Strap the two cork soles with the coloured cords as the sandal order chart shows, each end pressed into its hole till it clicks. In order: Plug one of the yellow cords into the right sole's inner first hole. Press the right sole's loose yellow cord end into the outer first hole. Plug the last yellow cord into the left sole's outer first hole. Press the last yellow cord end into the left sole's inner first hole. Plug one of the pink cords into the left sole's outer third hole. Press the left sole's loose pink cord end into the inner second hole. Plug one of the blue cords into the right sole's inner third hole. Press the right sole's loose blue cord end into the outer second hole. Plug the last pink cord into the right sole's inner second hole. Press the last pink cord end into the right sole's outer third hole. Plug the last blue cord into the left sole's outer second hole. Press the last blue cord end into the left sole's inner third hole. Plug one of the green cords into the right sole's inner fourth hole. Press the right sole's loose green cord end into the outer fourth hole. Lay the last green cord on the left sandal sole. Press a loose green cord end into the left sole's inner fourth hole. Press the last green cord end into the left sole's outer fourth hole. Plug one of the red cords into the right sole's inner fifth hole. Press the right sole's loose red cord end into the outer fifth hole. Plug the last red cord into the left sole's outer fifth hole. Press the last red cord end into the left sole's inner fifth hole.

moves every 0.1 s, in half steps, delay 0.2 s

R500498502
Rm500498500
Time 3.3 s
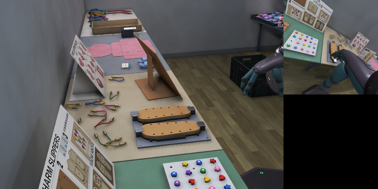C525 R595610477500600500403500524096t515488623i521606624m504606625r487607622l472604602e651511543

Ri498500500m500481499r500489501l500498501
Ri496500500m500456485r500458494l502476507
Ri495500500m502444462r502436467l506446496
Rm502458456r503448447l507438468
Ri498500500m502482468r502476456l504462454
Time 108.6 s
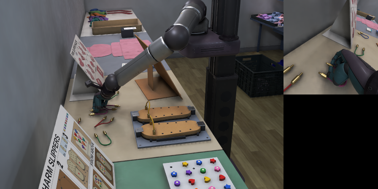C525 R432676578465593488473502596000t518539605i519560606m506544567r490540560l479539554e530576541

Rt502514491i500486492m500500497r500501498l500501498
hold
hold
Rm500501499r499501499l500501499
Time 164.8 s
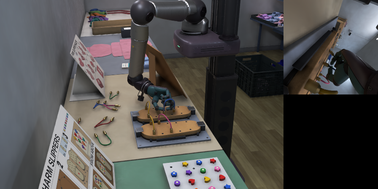C525 R518659545511534407599505513002t517535606i518559608m506543574r490540566l478539559e497554562

Rt500502500i501495500
Rt500502500i501495500
Rt500503500i501495499
Rt500504500i500495499
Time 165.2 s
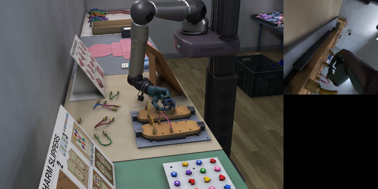C525 R518659545511534407599505513000t517536607i519554608m506543574r490540566l478539560e497554562

Rt500505500i500494498
Rt501504498i501496497
Rt502512493i503488492m500500498r500501498l501501498
Rt503519487i504482486m500500497r500500497
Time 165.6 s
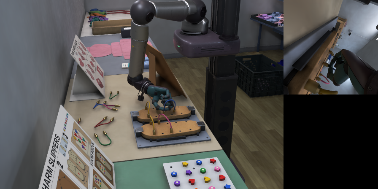C525 R518659545511534407599505513000t517537608i519552609m506543574r490540566l478539560e497554562

Rt504521486i505480485m500500497l501501497
R502500502t503520486m500500497r500500497
R502502502t503517490i504485489m500500497r500500497l500500498
R502504502t502512493i503489492m500500497r500500497l500500498
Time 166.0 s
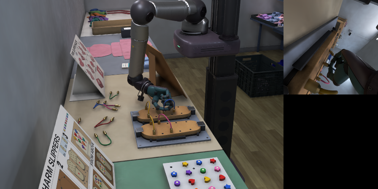C525 R518659545511534407599505513000t517538607i519551608m507544571r490540563l479540557e497554562

R502506502t502510494i502491494m500500497r500500497l500500498
R502508502t502512493i503489492m500500497l500501498
R502508502t502514492i503487491m500500497r500501497l500501498
R502510502t502516490i503485489m500500497l500501498
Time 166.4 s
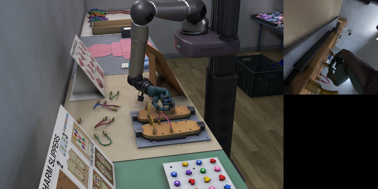C525 R518659545511534406599505513000t517538607i519551608m507544567r490540559l479540554e497554562

Rt503518489i504484488m500500497l500501498
R500512502t503520487i504482486m500501498r499501498l500501498
R499514504i504481486
R499514504r500501499
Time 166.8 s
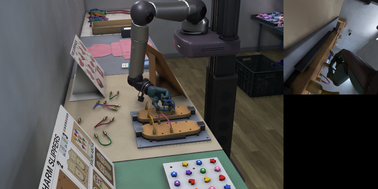C525 R518660544511534406599505513000t517538606i519551608m507544563r490541557l478542552e497555562

R502512502r500502499
R502508502t503520487
hold
hold
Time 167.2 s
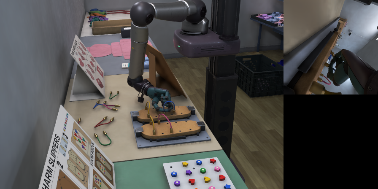C525 R518661545511534407599505513000t517538606i519551608m507545563r490543556l478542551e497556562

hold
R502504502t503518488i504484487r500500501
R502500502t502510494i502493494m500500502r500500503l501498503
R502498502t501495500i499510499m500499507r500498508l501498506
R501498506t500490500i498514500r500498506l501498507
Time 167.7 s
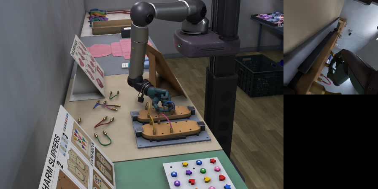C525 R518661545510534407599505513000t517538606i519551608m507545563r490543556l478542551e497555562

R500494516t500488501i498515500
R502486525502500500500t500491501i499509501m499500502r500500502l500499503
R515470526520504501500t500497500i500502500m499500505r500500502
R530456523541510499500r500500502
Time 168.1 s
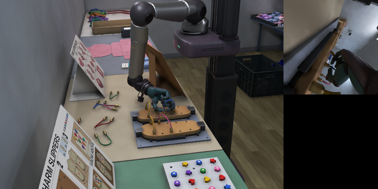C525 R517660546510534407599505513011t517528606i517566607m507544570r490541563l479540558e496555563

R541454518560514499500t500501500i500499500m500500503r500500502
R545460517566518499500t500501500r500499501e599392455
R547468517570518500500r500499501
R545474519566518499500
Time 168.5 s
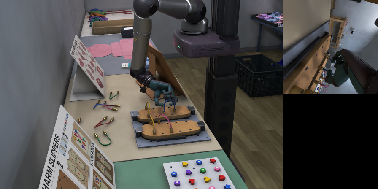C525 R521655549507551414600503509013t517527606i518566607m506543574r490541565l479539559e502544560

R534482514547512501500
hold
R505498505508502500500
hold
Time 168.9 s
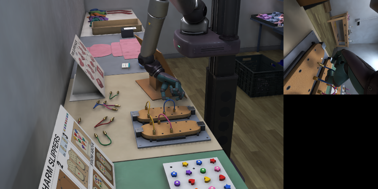C525 R528652553499580440600501500012t517528606i517567607m506543574r490540566l479539559e521527553

hold
hold
R503524497
R504548493498500500500
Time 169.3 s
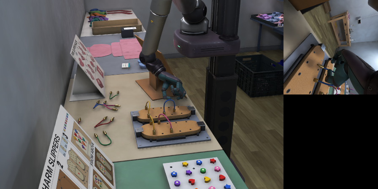C525 R528652553499581442600500499012t517528606i517567607m506543574r490540566l479539559e521527553

R503558486
R502550484
R502536484
R503526488
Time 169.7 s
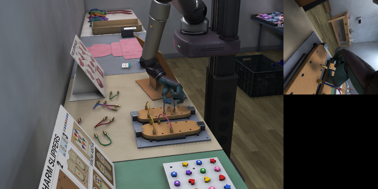C525 R529658552500581441600500499012t517528606i517567607m506543574r490540566l479539559e519533552

R502516492
R501510496
hold
R502502500
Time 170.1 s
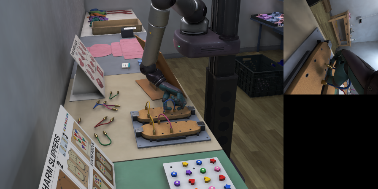C525 R529663549500581441600500499012t517528606i517567607m506543574r490540566l479539559e518538550

Re508504494
Rt500504500i500495500
hold
Rt500504500
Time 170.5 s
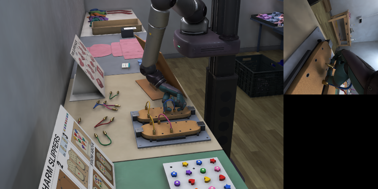C525 R529664549500581441600500499012t517528606i517566607m506543574r490540566l479539559e519539550

Ri501495500
Rt500502500i501495500
Rt500498500i501495500
Rt500496500i500495500
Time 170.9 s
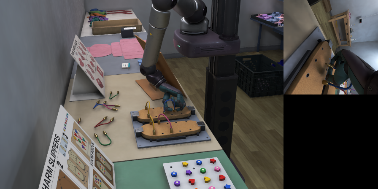C525 R529664549499581441600500499006t517532606i518562608m506543574r490540566l479539559e519539549

Ri500495500
Ri500495500
Ri501495499
Rt501504499i501497498
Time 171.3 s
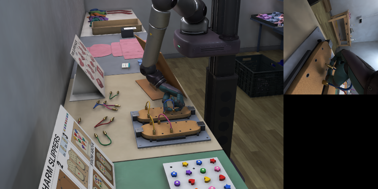C525 R529664549499581441600500499005t517529606i519556608m506543574r490540566l479539559e519539549

Rt501511496i502492494m500500497r500501498l500501498
Rt502517493i503488491r500500497l501500497
Rt501516492i502486490m500500497l501501497
Rt502516491i503484489m500500497r500500497l501501497
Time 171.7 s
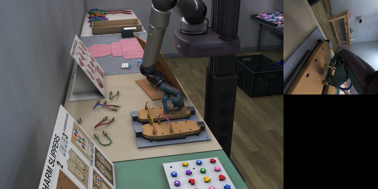C525 R529664549499581441600500499002t518531606i520553608m506543574r490540565l479539559e519539549

Rm500500497r500500497
Rm500500497l500500498
Ri504483489m500500497r500500497l500500498
hold
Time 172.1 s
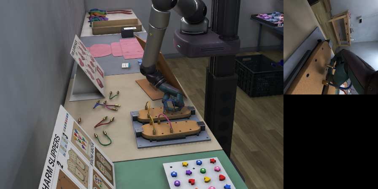C525 R529664549499581441600500499000t518534606i519554608m506543569r490540561l479540555e519539549

Rm500500497r500501497l500501498
hold
R502494500
R497486503m500501498r499501499l500501499
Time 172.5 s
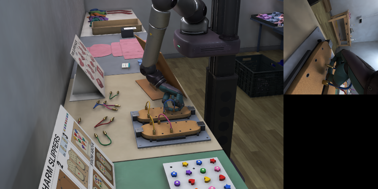C525 R529664549499581441600500499000t518534606i519554608m506544565r490541558l479541552e519539549

R477478509496508501500
R452474520493518503500
R421478531489530502500m500501499r500501499l500500499
R403486537487538501500
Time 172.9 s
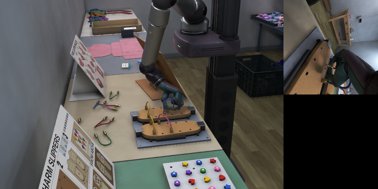C525 R525661550497580440600500495000t518534606i519554608m506544563r490542557l478542551e517537551

R401498537487538503500
R414506534489532504500
R446506522491520502500
Rt502516491i504482488
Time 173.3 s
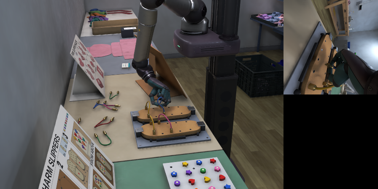C525 R509660556483576437597501475001t518534606i519554608m506545563r490542556l478542551e504539560

hold
hold
R500500502
hold
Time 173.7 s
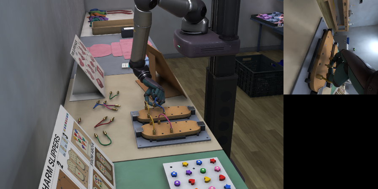C525 R505660557480574436596500471000t517534606i519554609m506545563r490542556l478542551e502540562

R501500506494502501500e493512503
R500500510481502502500
R500500516470502503500
R500502518462502506500
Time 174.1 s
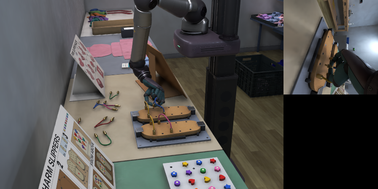C525 R505660557479572434595500470000t516534606i519554609m506545563r490542556l478542551e500541562

R499502520460502505500
R499502520460502505500
R499502520460502505500
R502504519460502505500
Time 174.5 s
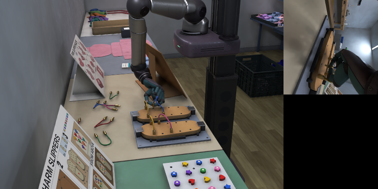C525 R505660559477555420595496470000t516535606i519554609m506545563r490542556l478542551e491550570

R501506515466502505500
R502508509479500501500
R501508504
R502508502
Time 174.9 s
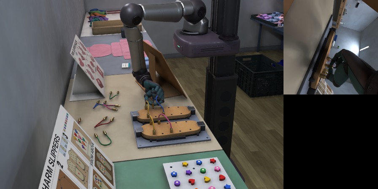C525 R505661561475538411595492470000t516534606i519554609m506545563r490542556l478542551e485560578

R502506502
R502504502
R501504504
hold
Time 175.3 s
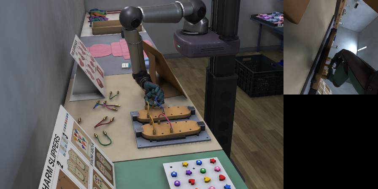C525 R505662561475537411595492470000t517534606i519554609m506545563r490542556l478542551e484562578

R501502506
R501502506
R502502509
hold
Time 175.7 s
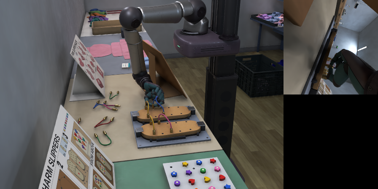C525 R505662562475537411595492470000t516535606i519554609m506545563r490542556l478542551e484562578

R502502509
hold
R503504507
R500506502
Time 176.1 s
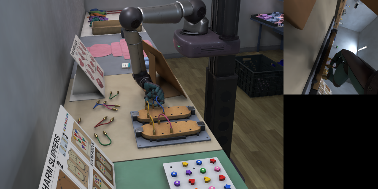C525 R505662562475537411595492470000t516535606i519554609m506545563r490542556l478542551e484563579

hold
R499506504
hold
hold
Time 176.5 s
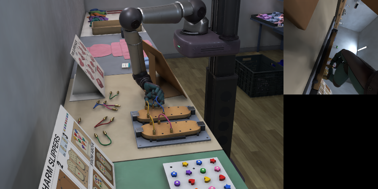C525 R505663562475537411595492470000t516535606i519554609m506545563r490542556l478542551e484563579

hold
R501504504t504517490i505480486
Rt504518489i505479484
R499506504
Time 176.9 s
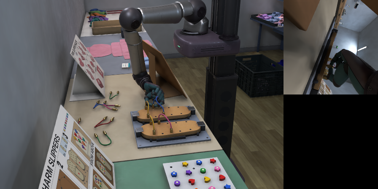C525 R505663562475537411595491470000t516535606i519554609m506545563r490542556l478542551e484563579

hold
R499506504
R501506504
R501508504
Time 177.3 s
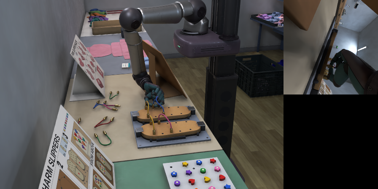C525 R505663562475537411595491470000t515535606i519554609m506545563r490542556l478542551e484564579

hold
R499504504
R499502504t505514493i504483489
R500500502t501505498i501493497
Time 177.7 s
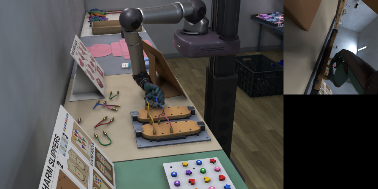C525 R505663562475537411595491470000t515535605i519554609m506545563r490542556l478542551e484564579

R502498502t500499500i500501500
R500492502t500496501i500502499e502500492
R500486500t500495501i500504499
R500478500t501494500i499507499m500499505r500500503l500498504
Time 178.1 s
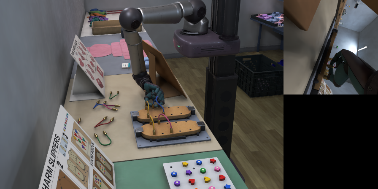C525 R505663562475538411595492470002t514534606i518556610m506545563r490542556l478542551e484563579

R502476500t502497500i499507499m500498507r500499504l500499503
R502480500t502501500i499503499m500499508r500498507l501498506
Rt502503500i500500499m500500506r500499504l501500503
Rm500500505r500501504l500500503
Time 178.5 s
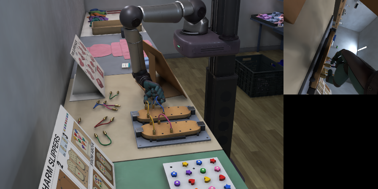C525 R504660562475538411595492470010t516528606i518564608m506544568r490542559l478540554e485561578

Rt501505500i501495500r500500504l500499503
Rr500499503
Ri500495500
Ri500495500
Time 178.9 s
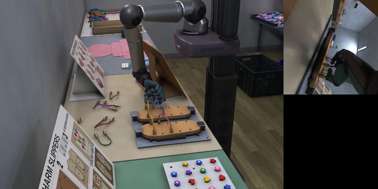C525 R505659562475538411595492470004t517533607i518561608m506543574r490541565l478539558e485560577

Rt500501500i501495500
Rt500502500i501495500
Rt500497500i501495500
Ri500495499
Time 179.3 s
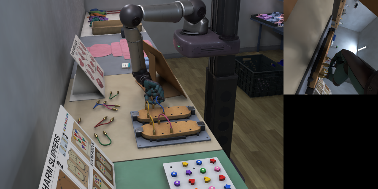C525 R505659562475538411595492470000t518536607i519555608m506543574r490540566l478539559e485560577

Ri501495499
Rt500500499i500497499
Rt501508496i502493495m500500499r500500499l501501499
Rt502516492i503487490m500500497r500500497l501501498
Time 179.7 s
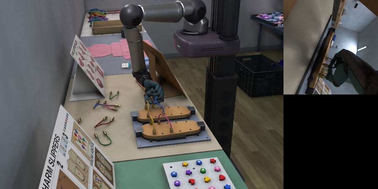C525 R505659562475538411595492470000t518533607i520551608m506543574r490540566l478539559e485560577

R502500502t502517492i502487490l501501497
R501502504t501516491i500487490m500500497r500500497
R501504504t502517491i503485489m500500497r500500497l501500498
R501506504t501515492i503485490m500500497r500500497l500500498
